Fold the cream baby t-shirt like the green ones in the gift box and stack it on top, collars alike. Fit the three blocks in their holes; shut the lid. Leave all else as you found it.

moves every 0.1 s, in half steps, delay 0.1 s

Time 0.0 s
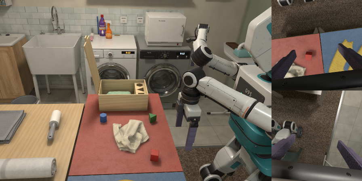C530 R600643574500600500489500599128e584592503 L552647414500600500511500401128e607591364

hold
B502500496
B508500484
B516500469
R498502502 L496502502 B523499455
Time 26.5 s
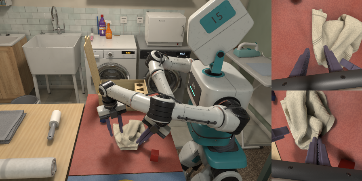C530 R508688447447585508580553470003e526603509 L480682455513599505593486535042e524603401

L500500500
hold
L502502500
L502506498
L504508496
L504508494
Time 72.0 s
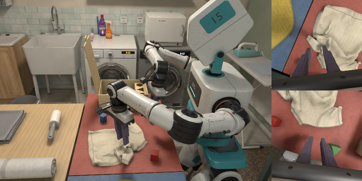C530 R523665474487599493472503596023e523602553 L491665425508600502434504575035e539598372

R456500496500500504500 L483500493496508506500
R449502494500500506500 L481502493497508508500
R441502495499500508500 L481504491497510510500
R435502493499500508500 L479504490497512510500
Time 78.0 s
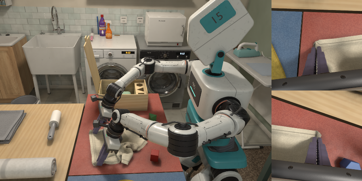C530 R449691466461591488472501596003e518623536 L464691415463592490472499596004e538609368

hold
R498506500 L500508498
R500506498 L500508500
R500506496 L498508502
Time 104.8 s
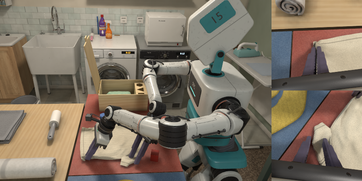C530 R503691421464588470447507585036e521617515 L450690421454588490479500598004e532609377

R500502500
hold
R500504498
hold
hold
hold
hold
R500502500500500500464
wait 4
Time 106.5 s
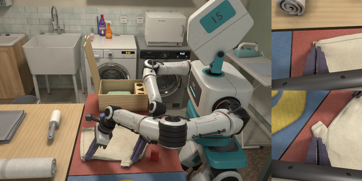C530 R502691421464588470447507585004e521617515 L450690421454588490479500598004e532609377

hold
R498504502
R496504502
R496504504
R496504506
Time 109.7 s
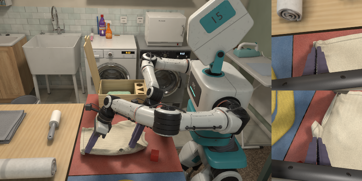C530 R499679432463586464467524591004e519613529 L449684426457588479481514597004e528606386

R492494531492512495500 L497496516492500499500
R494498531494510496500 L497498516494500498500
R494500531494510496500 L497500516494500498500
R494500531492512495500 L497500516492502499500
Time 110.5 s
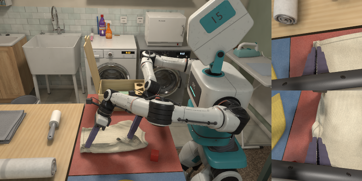C530 R497678445462584460484536592004e519615546 L447683433458585469481525595004e524606399

R496514522492512497500 L497506512494502498500
R496514520494510496500 L499506510494500498500
R497514518494508496500 L499506508494500498500
R497516516494508496500 L499506508494500500500
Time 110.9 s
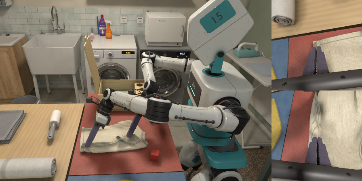C530 R496681450461582459492542591004e520619552 L447685436459585466482529594004e523607404

R499516512494510496500 L498506506494500500500
R499514508494508496500 L498508506494502498500
R499514508496508496500 L498508504494500498500
R498514506496508498500 L500508502496500498500
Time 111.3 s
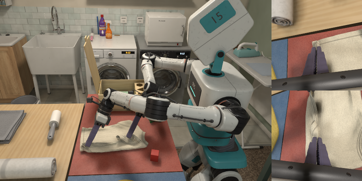C530 R495684452461581457499546589004e520622556 L447686437459583462483534593004e522608408

R500514504496506498500 L500506502496500500500
R500514502496506498500 L498504500496500500500
R498512502496506498500 L500506502
R498510502496504498500 L500506502498502498500
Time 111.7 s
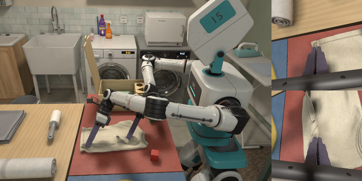C530 R495687453460581457504549587004e521625557 L446687437460582460483536592004e522610411

hold
hold
hold
R502502498 L500502498
R502504498 L500506498
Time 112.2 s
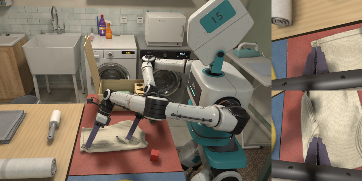C530 R495688453460580456505550586004e521626558 L447688437460582460484537591004e522610411

R502504496 L502508498
R502504496 L500506498
hold
hold
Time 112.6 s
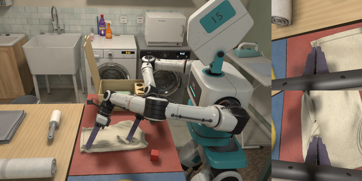C530 R495689452460580456505550586004e521627557 L447689437460582459484537591004e522611411

hold
R500500500500500500515 L500500500500500500514
hold
hold
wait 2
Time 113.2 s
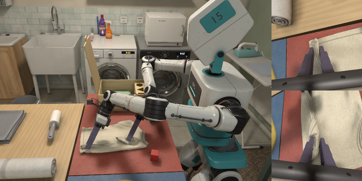C530 R495689452460580456505550586019e521627557 L447689437460582460484537591018e522611411

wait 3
R501498510 L501498510
R502494520 L502494520
R500490526 L502490526
R502486528 L500486526
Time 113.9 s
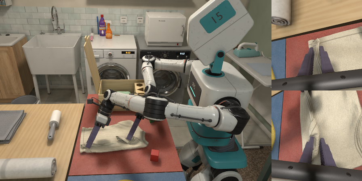C530 R496688455460580456506550586019e521626559 L447688439460582460484537591018e521611413

R506478530 L502478530
R509472531 L505472532
R510468527502498500500 L506468526
R512466525506496500500 L507466517504500502500
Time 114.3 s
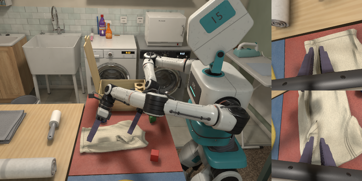C530 R497684461460580456505550586019e524624566 L447684446460582460484537591018e522609418

R512468523510494499500 L509464511512500503500
R512468523514492499500 L512466505516498503500
R512468521516490501500 L514468503516498503500
R512468519516490501500 L514470501516500503500
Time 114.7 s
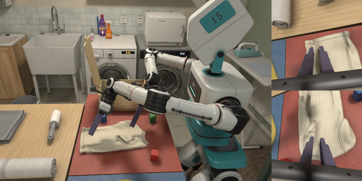C530 R499676467462583460502544590019e525617569 L449676448458584465483530594018e523604414

R511472517516490499500 L514470499516500503500
R509474513516490499500 L516474495516500503500
R507476509512492501500 L515476493514500501500
R507478508510494501500 L513478491512500501500e513482463
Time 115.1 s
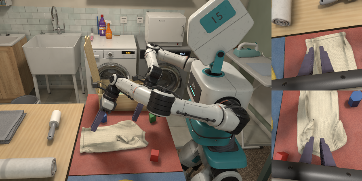C530 R502670470464587467494533594019e526610568 L453670448456587476482518597018e525600404

R506484506510494499500 L511482491510500501500
R504486504508496499500 L511486491508500501500
R502492502504498500500 L506492496
L502496500502500500500
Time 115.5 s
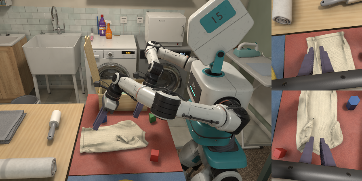C530 R503666472465589472490526596019e526606566 L455666446455588483482510598018e528597396

hold
hold
R496498504502500500520 L506500494498504498518
R491498509 L511498489496510498500
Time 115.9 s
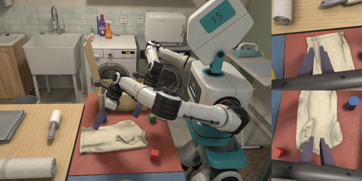C530 R503666472466590472490526596019e526606566 L456665446455588484482509598018e528597395

R489496509502498502500 L513496487496512498500
R489496511 L513498487496514496500
R489496513 L515496487496514496500
R487498511502500502500 L515496487496514496500
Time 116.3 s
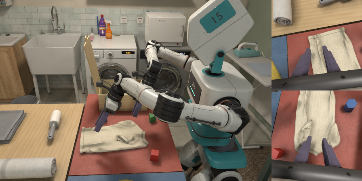C530 R501665474465590473488524596039e526606567 L458665444455588485491512599036e529596391

R487498511502498502500 L517494485496516496500
R485498513502498502500e507492509 L517496483496518494500
R485496513 L519496484494518494500
R483496513502498502500 L519496484494518494500
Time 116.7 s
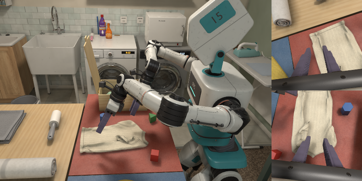C530 R498664476464590474487523596039e527605569 L462664440456589488504515599036e532595386

R483498513 L521496484494520494500
R483498513504498502500 L521496484494520494500
R481498512 L521494484494520494500
R479498512502498502500 L523494486494522494500
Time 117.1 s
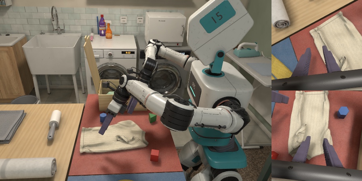C530 R494664479464590475486521597039e528605571 L467663437458590490519520596036e535595381

R479498514502498502500 L523496486494524494500
R479498512504498502500 L523496488494524494500
R479500510 L523496488494524494500
R479500510504498502500 L523496488492524495500
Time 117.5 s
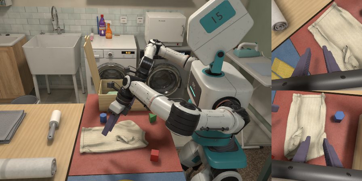C530 R489663482463590476484519597039e529605572 L472662434460591493537523590036e538595375

R477498510504498504500 L525496492491526493500
R476498506 L526496494491526493500e513492487
R474500504502498502500 L526498494492526495500
R474500504504498502500 L526500496491528493500
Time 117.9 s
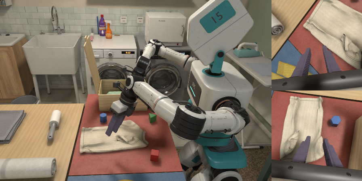C530 R484663484462590478482516597039e529606571 L477661432463593495554527580036e541594372

R474500502504498504500 L526500498491528493500
R474500498502498504500 L526500502492530495500
R474502496502498504500 L526500504490532497500
R469502494502498504500 L527500506490532499500
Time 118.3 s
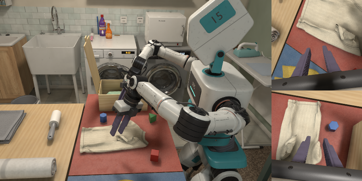C530 R479663484461590480480514597039e528606570 L483661432466594496572529564036e543594369

R467504495502498502500 L529500508490534499500
R467506493502498502500 L529500510490534499500
R467506491502496504500 L529500512490534499500
R465508491502496504500 L531500512490534501500e508492497
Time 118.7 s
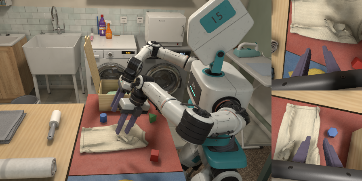C530 R472664483460589481479511597039e526607566 L489661434466594498585532541036e545594367

R465508491502498504500 L531500514488536501500
R465510489502498504500 L529500514488536499500
R465510489502498504500 L527500516490536499500
R467510491502498504500 L525500516490534499500
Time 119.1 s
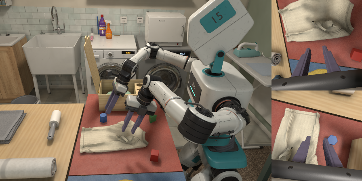C530 R464666480458589481476509597039e524608561 L496660436465594499593535513036e546593367

R481506493 L515500511494520498500
hold
hold
hold
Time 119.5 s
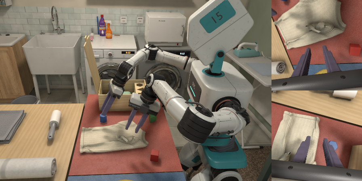C530 R460667479457588482475507597039e522609558 L499660439465594500594535497036e545592367

R488504495500498502500 L509500507496516500500
R473510490 L519500517490530501500
R471512490502498502500 L520500519488536499500
R475512492502498504500 L516500519490536499500
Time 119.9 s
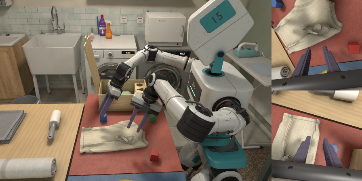C530 R456669478456588482474507596039e522610557 L502660441465594501592534481036e545592368

R479510492502496504500 L512500519490536501500e497492510
R481510491 L508502521488536501500
R483510493502498502500 L504502528488534503500
R484512495 L503504532488534503500
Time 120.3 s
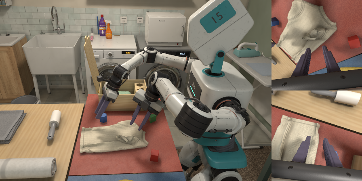C530 R452671476455588482472505596039e521612553 L504661446465594502583532454036e544591370

R485510493502498502500 L503506536488534503500
R487510493502498502500 L501508542488534505500
R488510495 L500510546488532505500
R488512495502498502500 L498512548488532503500
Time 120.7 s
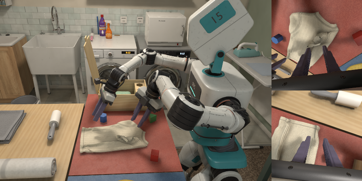C530 R448673474454587483471503596039e520613549 L504662454463593503567529431036e539590377

R490512495 L498512548488532503500
R492512495502498500500 L498512548490532505500
R490510497502500500500 L498512546490532505500e483498543
R492508497502500500500 L497514544490530503500e485496541
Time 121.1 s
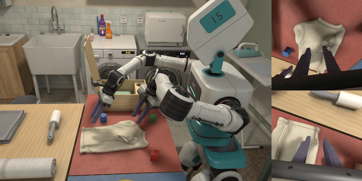C530 R446676473454588484469501595039e519614547 L504665465461592504547523415036e534590387

R494508496502498502500 L497514540490528503500
R494508496 L497512538490528505500
R494508496 L497512534492524503500
R494506498 L496514530494520502500
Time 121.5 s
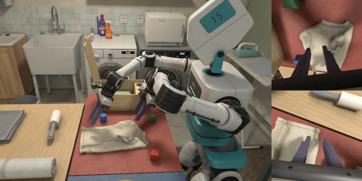C530 R445678473454587485469500595039e519615545 L503668474460592505527517405036e531590396

R496506498 L494514529496516502500
R498506496 L494514527496514500500
R496506496 L494516525496512500500
R496506498502500500500 L494516523496512502500
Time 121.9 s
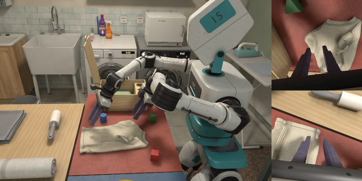C530 R444679472454587485469500595039e519616544 L502671480460592506515513402036e528591402

R496504500 L494516521496512502500
R498504500 L494516521496512500500
R498504498 L491516519496510500500
R498504498 L493516519496510500500
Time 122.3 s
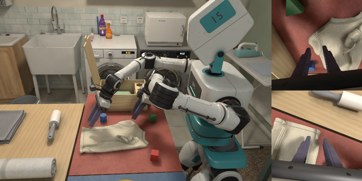C530 R443680472454588485469499595039e518617542 L500675484460591507507510401036e527593407

R498502500 L493514517496510500500
R498502500 L493514517496510500500
R498502500 L493514515498508502500
L493514513498508502500
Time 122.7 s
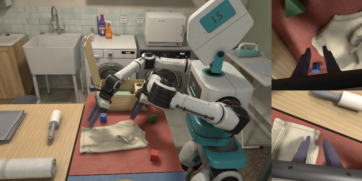C530 R443681472454588485469499595039e518617542 L499678488460591507499507400036e525596411

R500502498 L493512511498508500500
L495510510498506500500
R500502500 L496506506498504500500
hold
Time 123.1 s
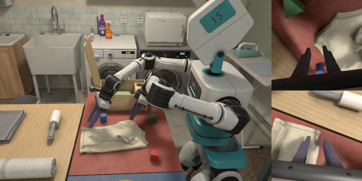C530 R442681472454588485469499595039e518617542 L497680490460591507494505400036e525597413

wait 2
R498502500 L500502500
R496506498 L498506500
R496510498 L496510500
R494510498498500500500 L494510502
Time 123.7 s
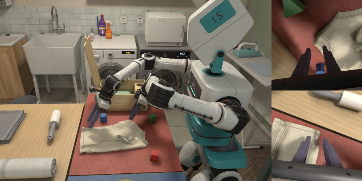C530 R442682472454588485469499595039e518618541 L497681491460591507494505400036e525598414

R494510498 L496510502
R496510498 L496512500
R498510498 L496512500
R498510498 L498510500
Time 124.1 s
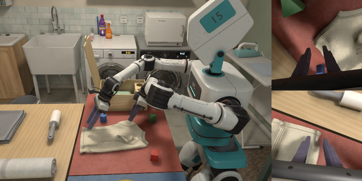C530 R441684471454587485469500595039e518619541 L496683491460591507494505400036e524599414

R498510500 L500510500
R498510500 L500512500502500502500
R500512500 L500512500
R500512500 L500510500500500500500
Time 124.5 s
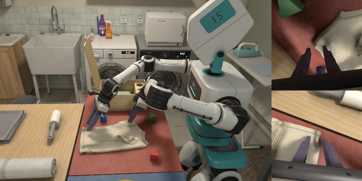C530 R440686471454587485469500595039e518621540 L496686491460591508494506400036e524601415

R500510500 L500510500
R500510500 L500512500
R500510500 L500512500
R500510500 L500512500
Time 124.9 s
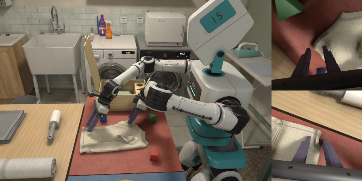C530 R441689471454587485469500595039e518622540 L496688491460591508494505400036e523602415

R500510500 L500510500
R500510500 L500510500
R500506500
R500504500 L500502500
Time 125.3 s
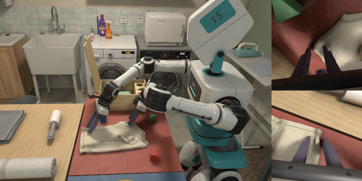C530 R441691471454587485469500595039e518623540 L496691491460591508494505400036e523603415

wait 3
L498504500
hold
R498506500
hold
hold
L498506500
hold
hold
R500506500500500500462 L498504500500500500464
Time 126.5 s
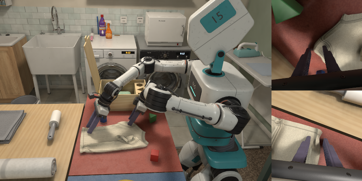C530 R440691471454587484469500595039e518623540 L496691491459591507494505400036e523603416

hold
hold
hold
hold
